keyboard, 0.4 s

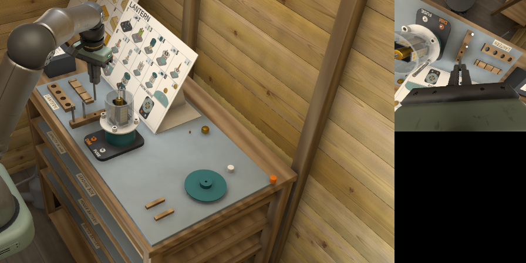R -248 925 1267, 0 100 0, -89 0 45, 6. Camera 1100, 5 66 75, 100 -8 0

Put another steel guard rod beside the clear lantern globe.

> d45 r92 s33 e18 x6
